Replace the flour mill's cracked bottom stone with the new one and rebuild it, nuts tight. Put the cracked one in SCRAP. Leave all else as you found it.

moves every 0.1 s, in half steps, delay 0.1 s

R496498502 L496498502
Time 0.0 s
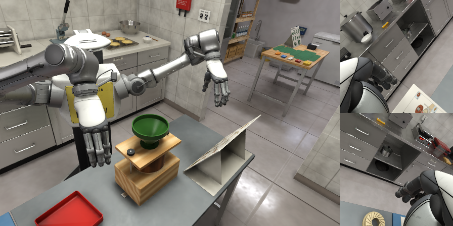C534 R458611366500600500542500409104t509490633i525612635m507613635r489613631e365588380 L550608450500600500458500591104t509510633i525388635m506387635r489387631e543599552

R496496502 L496496502
R497490500e503494500 L496490502e497486500
R497482500e503484500 L496480502e498478499
R496472502e503476500 L496472502e498470499
R496466502e503470500 L498466503e498462499
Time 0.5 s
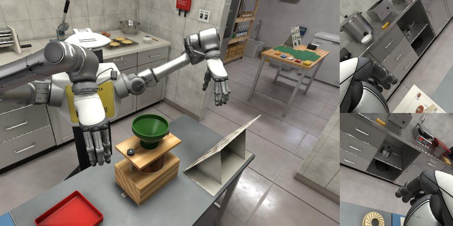C534 R458609366500600500542500409104t509490633i525612635m507613635r489613631e365586381 L550606450500600500458500591104t509510633i525388635m506387635r489387631e542597552

R497458500e503462500 L498456503e497454500
R497450500e504456501 L496450502e494446501
R496446502e504456501 L496446502e493442500
R496450502e504458501 L496448502e493444500
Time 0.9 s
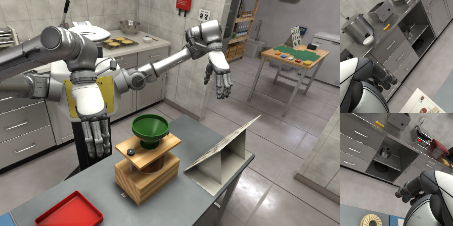C534 R458600366500600500542500409104t509490633i525612635m507613635r489613631e365578381 L550598450500600500458500591104t509510633i525388635m506387635r489387631e542588552

R496454502e503460500 L497454500e496450499
R497458500e503460500 L497458500e497452500
R497458500e503460500 L496458502e497452500
R496458502e503462500 L496458502e498456499
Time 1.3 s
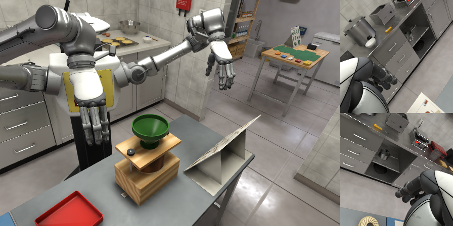C534 R458591366500600500542500409104t509490633i525612635m507613635r489613631e365569381 L550588450500600500458500591104t509510633i525388635m506387635r489387631e542578552

R496460502e503464500 L496460502e498458499
R496460502e504464498 L498460503e498456499
R497456500e504460498 L496454502e497452500
R497454500e503458500 L496452502e497448500
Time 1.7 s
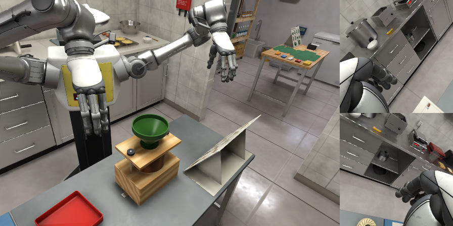C534 R458582366500600500542500409104t509490633i525612635m507613635r489613631e365560381 L550580450500600500458500591104t509510633i525388635m506387635r489387631e542570552

R496456502e503458500 L496454502e497450500
R496454502e503458500 L496454502e497450500
R496454502e503458500 L496456502e498452499
R496454502e503458500 L496454502e497450500
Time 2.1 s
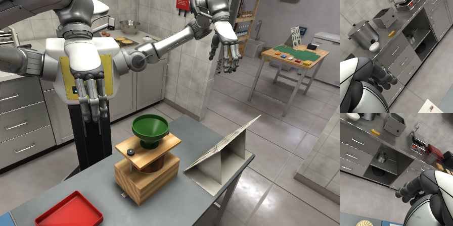C534 R458573366500600500542500409104t509490633i525612635m507613635r489613631e365551381 L550571450500600500458500591104t509510633i525388635m506387635r489387631e542560552

R496458502e503460500 L496456502e498452499
R497456500e503460500 L496454502e497450500
R497456500e503460500 L496458502e498454499
R496456502e503460500 L496456502e497452500
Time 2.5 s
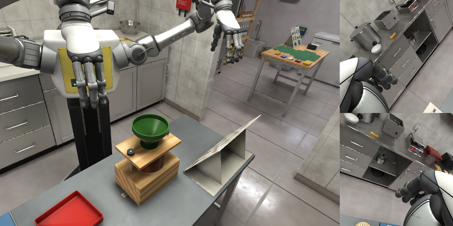C534 R458564366500600500542500409104t509490633i525612635m507613635r489613631e365542381 L550561450500600500458500591104t509510633i525388635m506387635r489387631e542551552

R496456502e503460500 L498456503e497452500
R496456502e503460500 L496454502e497450500
R496456502e504460498 L496456502e498452499
R496456502e504460498 L496456502e498452499
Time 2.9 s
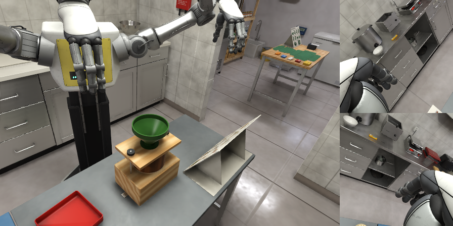C534 R458555366500600500542500409104t509490633i525612635m507613635r489613631e365533381 L550552450500600500458500591104t509510633i525388635m506387635r489387631e542542552

R496454502e503458500 L496454502e497450500
R496454502e503458500 L496452502e496448499
R494454501e503458500 L495454504e496450499
R494456501e503460500 L495458504e497454500
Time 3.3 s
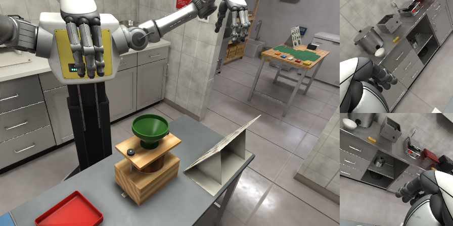C534 R458546366500600500542500409104t509490633i525612635m507613635r489613631e365524381 L550543450500600500458500591104t509510633i525388635m507387635r489387631e542533552

R497460500e504462498 L496460502e500456500
R497468500e502464497 L496466502e503462500
R496476502e502474497 L496474502e503470500
R496484502e502486497 L496484502e500480500
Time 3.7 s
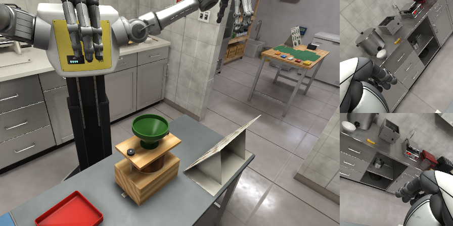C534 R458538366500600500542500409104t509490633i525612635m507613635r489613631e365515381 L550535450500600500458500591104t509510633i525388635m506387635r489387631e542525552

hold
hold
hold
B498499504
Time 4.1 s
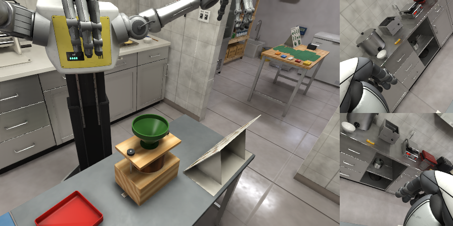C534 R458536366500600500542500409104t509490633i525612635m507613635r489613631e365513380 L550534450500600500458500591104t509510633i525388635m507387635r489387631e543524552

B493497516
B486494532
L494494511 B479491547
B473489559
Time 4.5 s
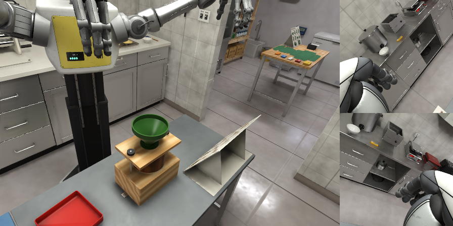C534 R463537369500600501546501411104t509490633i525612635m507613635r489613631e368513381 L551534457500600501454499589104t509510633i525388635m507387635r489387631e539524561

B470488567
B469487570
B470487567
B474489559
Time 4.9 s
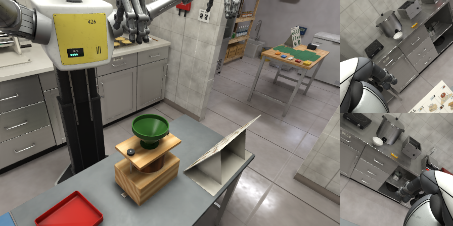C534 R477535394500600500562500422104t509490633i525612635m507613635r489613631e383513386 L548533497500600500438500579104t509510633i525388635m506387635r489387631e517524594

B480491546
B487494531
B494498514
hold
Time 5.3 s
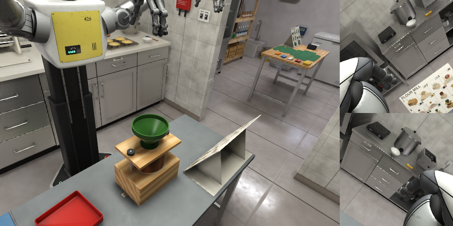C534 R485536412500600500572500431104t509490633i525612635m507613635r489613631e393513391 L540533523500600500428500569104t509510633i525388635m506387635r489387631e496523615

hold
hold
hold
hold
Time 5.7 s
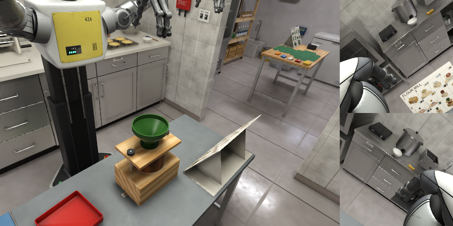C534 R487536412499600500573501431104t509490633i525612635m507613635r489613631e394513391 L542534524499600500427499569104t509510633i525388635m506387635r489387631e496523616

hold
hold
hold
E498500
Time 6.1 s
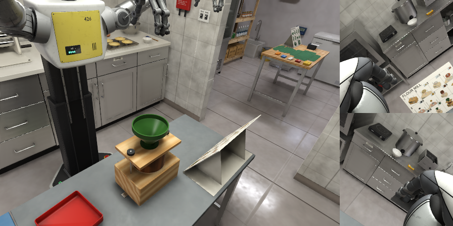C534 R486536412500600500573500431104t509490633i525612635m507613635r489613631e394513391 L540533524500600500427500569104t509510633i525388635m506387635r489387631e496524616

R496498500 E484498
E463496
E449495
E454495
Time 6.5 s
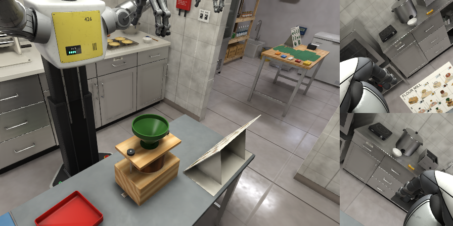C534 R486536412500600500573500431104t509490633i525612635m507613635r489613631e394513391 L541533524500600500427500569104t509510633i525388635m506387635r489387631e496524616

hold
hold
hold
hold
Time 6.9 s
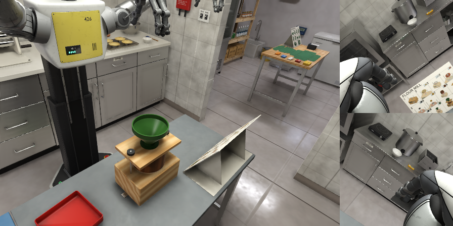C534 R486536412500600500573500431104t509490633i525612635m507613635r489613631e394513391 L541533524500600500427500569104t509510633i525388635m506387635r489387631e496524616

hold
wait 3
Lr499511501
Lr499545493
Li501500500r500563468
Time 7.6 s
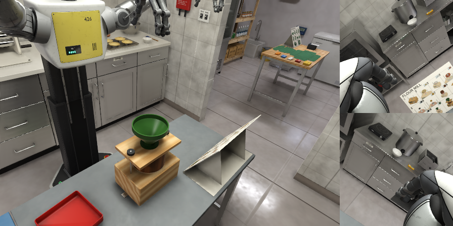C534 R486536412500600500573500431104t509490633i525612635m507613635r489613631e394513391 L541533524500600500427500569104t509510633i525388635m506387635r488389632e496524616

Lr501552444
Lr502523451
hold
Lr500500492
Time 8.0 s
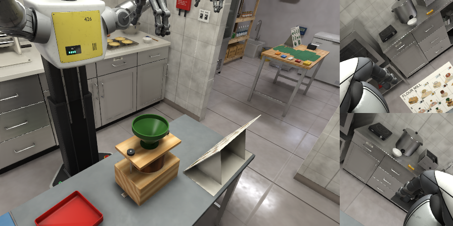C534 R486536412500600500573500431104t509490633i525612635m507613635r489613631e394513391 L541533524500600500427500569104t509510633i526388635m507387635r489457580e496524616

hold
L496500501
L499506501500504500500
L503518503501510501500
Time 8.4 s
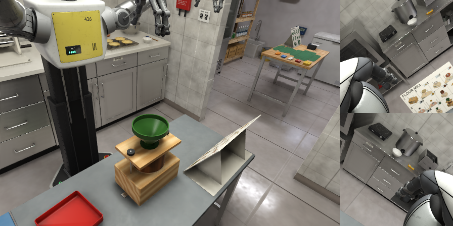C534 R486536412500600500573500431104t509490633i525612635m507613635r489613631e394513391 L541534524500600500428500569104t509510633i526388635m506387635r489457572e496524616

L510534505504516504500
L514550503504522507500e513522499
L517564498503530509500e520532498
L516578491503538509500e526542495
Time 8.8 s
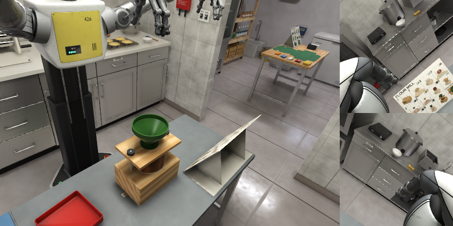C534 R486536412500600500573500431104t509490633i525612635m507613635r489613631e394513391 L544542525496600503438495578104t509510633i526388635m506387635r489457572e499528617

L513592482503544509500e531544487
L508600471501550507500e537550478
L500606456500554506500e545556469
L490610443497560506500e551560458
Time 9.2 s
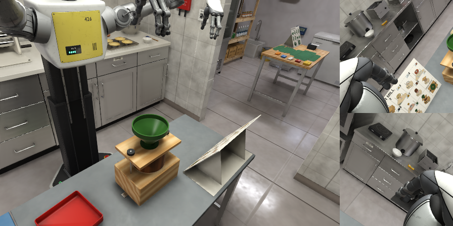C534 R486536412500600500573500431104t509490633i525612635m507613635r489613631e394513391 L547562520491599507468491594104t509510633i526388635m506387635r489457572e505537614

L482610432496564504500e551556449
L474608423494566503500e553550436
L463604417493566501500e550544431
L456596415490566498500e546534426
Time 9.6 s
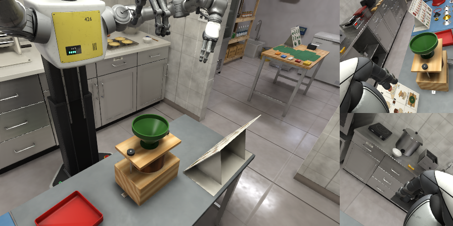C534 R486536412500600500573500431104t509490633i525612635m507613635r489613631e393513391 L544586505492599508514493599104t509510633i526388635m506387635r489457572e515548604

L449588419489564497500e543528421
L448578425489560497500e538518420
L448570433492554497500e530506424
L452558443492546497500e526504429
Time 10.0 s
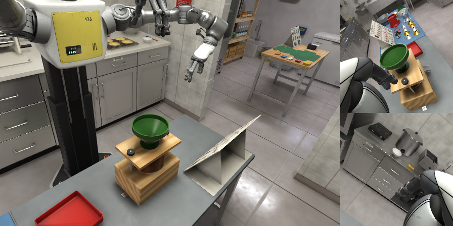C534 R486536412500600500573500431104t509490633i525612635m507613635r489613631e393513391 L534605488496600505556499583104t509510633i526388635m506387635r489457572e523554589

L457548455493540496500e519502441
L466538466493532496500e514500451
L474528478494524497500e511500459
L481514485497516497500e506496472
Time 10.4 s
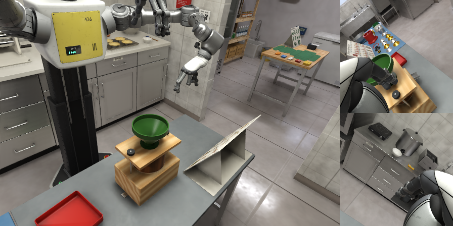C534 R486536412500600500573500431104t509490633i525612635m507613635r489613631e394513391 L527615479499600501577500564104t509510633i526388635m506387635r489457572e527553577

L489506494499508499500
hold
hold
hold
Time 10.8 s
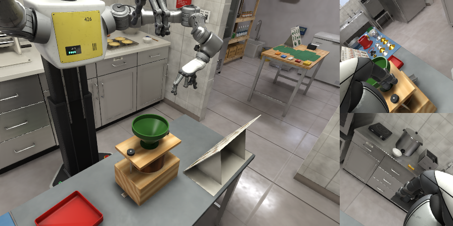C534 R486536412500600500573500431104t509490633i525612635m507613635r489613631e394513391 L525616478500600500580500560104t509510633i526388635m506387635r489457572e528553574

hold
L494498500
L492496500
hold
hold
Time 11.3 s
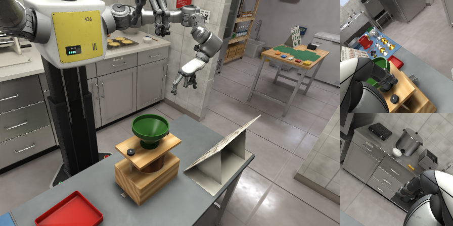C534 R486536412500600500573500431104t509490633i525612635m507613635r489613631e394513391 L525616478500600500580500560104t509510633i526388635m506387635r489457572e528553574

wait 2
Rr500493501
Rr499465497
Ri501500500r500436470
Rr500444448
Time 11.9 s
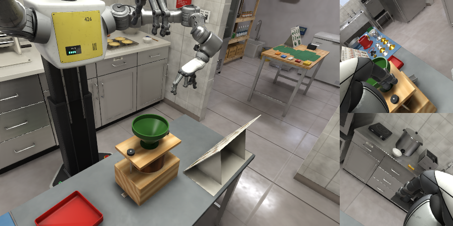C534 R486536412500600500573500431104t509490633i525612635m507613635r488588631e394513391 L525616478500600500580500560104t509510633i526388635m506387635r489457572e528552574

Rr503472447
Rr501494470
hold
hold
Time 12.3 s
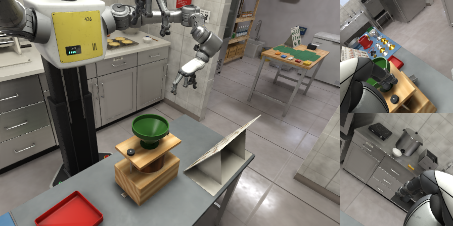C534 R486536412500600500573500431104t509490633i526612635m507613635r489544573e394513391 L525616478500600500580500560104t509510633i526388635m506387635r489457572e528552574

Rr500500499
R498504507506500497500
R504512518513500493500
R509524533523500489500e502520490
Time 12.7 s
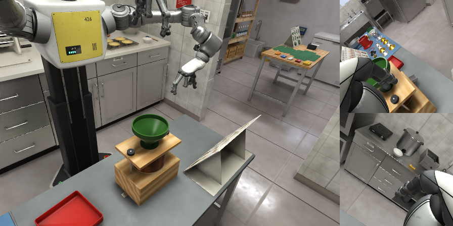C534 R486537413501600503573501431104t509490633i526612635m507613635r489543571e394513391 L525616478500600500580500560104t509510633i526388635m507387635r489457572e528552574

R514532547533502485500e498524486 L497498500
R512538563546504481500e496534482
R512538580560508482500e495544477
R509536594575512484500e492552474
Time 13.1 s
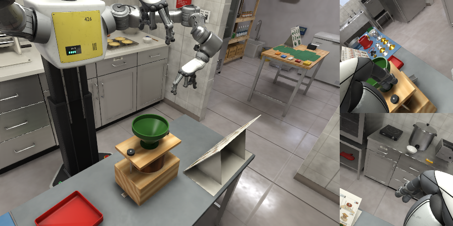C534 R490544426512595529572512431104t509490633i526612635m506613635r489543571e393518388 L525616478500600500580500560104t509510633i526388635m506387635r489457572e528552574

R501526603589516487500e489560471
R493512606603524493500e484568468
R486494601616530500500e481574468
R483478590627536512500e478580468
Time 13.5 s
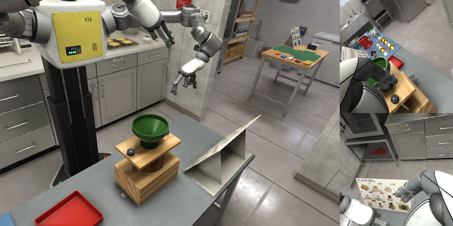C534 R492547449526557578564550442104t509490633i526612635m506613635r489543571e390528383 L525616478500600500580500560104t509510633i526388635m506387635r489457572e528553574

R481466567638540527500e474586470
R483458538647544540500e468586472
R490460504653546551500e467592476
R495470472655546562500e461596476
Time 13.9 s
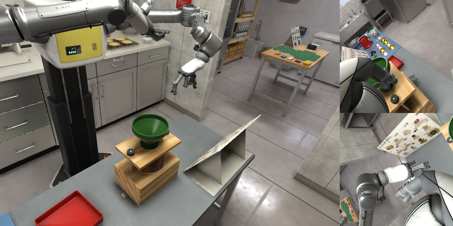C534 R490536462551479584537593501104t509490633i526612635m506613635r489543571e385543377 L525616478500600500580500560104t509510633i526388635m506387635r489457572e528552574

R500494442658544571500e458596482
R505524421658544577500
R504558408653544581500
R498590408651542581500
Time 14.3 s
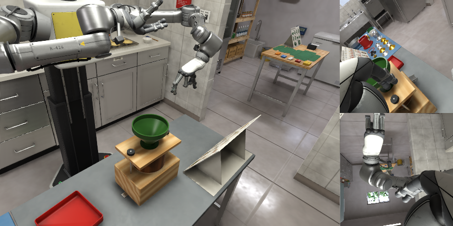C534 R493536446590459515509551586104t509490633i526612635m506613635r489543571e376558373 L525616478500600500580500560104t509510633i526388635m507387635r489457572e528553574

R488618415645544580500
R477640426636546577500e452574501
R463650441625546574500
R452652458611546568500
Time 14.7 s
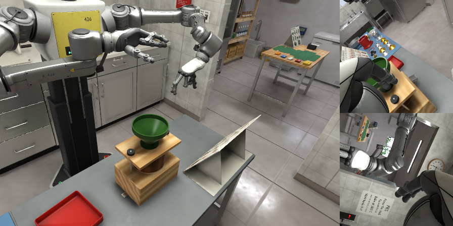C534 R491564427593526473535465587104t509490633i526612635m506613635r489543571e366574373 L525616478500600500580500560104t509510633i526388635m506387635r489457572e528553574

R443646474597546565500e460548507
R435634487585544560500e466534508
R434618497571542552500e467526506
R436600502557538545500e474520505
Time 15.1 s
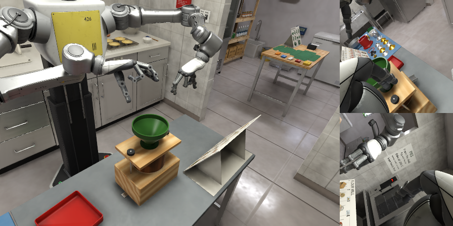C534 R478596423561578485577447536104t509490633i526612635m506613635r489543571e356584374 L525616478500600500580500560104t509510633i526388635m506387635r489457572e528552574

R445578506543530537500e480516505
R456556509530522529500e490512504
R470534506518514519500
R484516504510506510500
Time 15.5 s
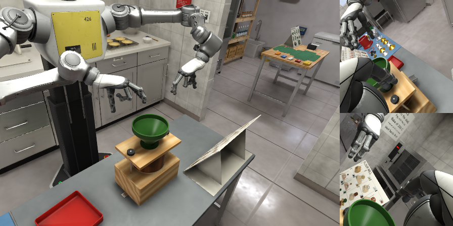C534 R467612425539592500592461505104t509490633i526612635m506613635r489543571e351589375 L525616478500600500580500560104t509510633i526388635m506387635r489457572e528553574

hold
hold
hold
hold
R496498501
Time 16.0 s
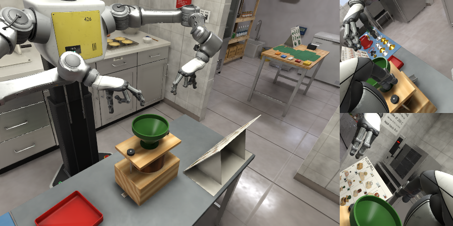C534 R466613425537593502593463503104t509490633i526612635m506613635r489543571e350589375 L525616478500600500580500560104t509510633i526388635m506387635r489457572e528553574

R494498503
hold
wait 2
R499500501t501505501i500496501m500496500
R500502500t501509501i500493501m500493500
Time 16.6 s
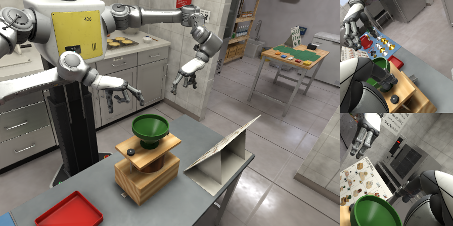C534 R466613425536593501593463503104t509490633i526612635m506613635r489543571e350589375 L525616478500600500580500560104t509510633i526388635m507387635r489457572e528553574

R500506500t502511500i500490500m500490500
R501506501t502510500i500490500m500490500
R501508501t502509500i500491499m500490500
R503508500t502510500i500491500m500490500
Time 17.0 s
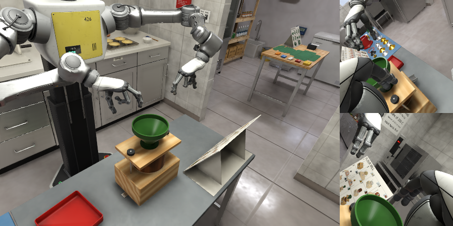C534 R466614425536593502593463503083t511502634i526601636m506602635r489543571e351590376 L525616478500600500580500560104t509510633i526388635m506387635r489457572e528553574

R504510502t502510500i500490500m500489500
R504512502t502511500i500489500m500489500
R504514502t502510500i500489500m500489500
R506514500t502509500i500489500m500489500
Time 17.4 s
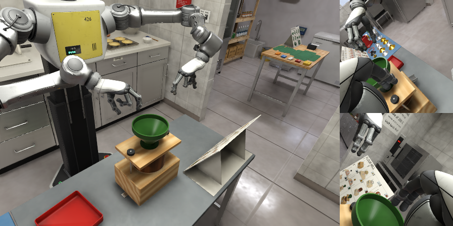C534 R468617425536593501593464503058t513514634i526588636m506589635r489543571e351592376 L525616478500600500580500560104t509510633i526388635m506387635r489457572e528553574

R507514502t501509500i500489500m500489500
R507514502t501509500i500489500m500489500
R504514502t501508500i500494500m500495500
R503514500t500502500i500496500m500496500
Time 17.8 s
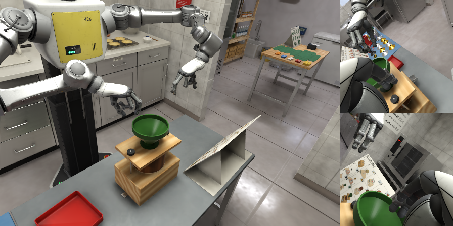C534 R470620425536593501593464503032t515526634i526574636m506574635r489543571e353595377 L525616478500600500580500560104t509510633i526388635m506387635r489457572e528553574

R503512500t500503500i500499500
R501512501t500506499i499495499m500496499r500500499
R500510503t500500501i500500499m500499500r501500500
R499508501t500500501i500501500r501500500
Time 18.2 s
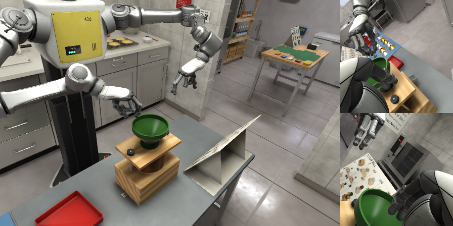C534 R471623425536593501593463503022t515531634i526569635m506570635r489543571e353597378 L525616478500600500580500560104t509510633i526388635m507387635r489457572e528553574

R497508500t500499500r500500501
R497506500
R497504500
R497502500
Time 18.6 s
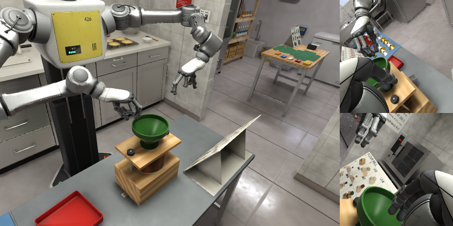C534 R471625425536593501593463503022t515532634i526570635m506570635r489543572e353599379 L525616478500600500580500560104t509510633i526388635m506387635r489457572e528553574

R499502501
hold
hold
hold
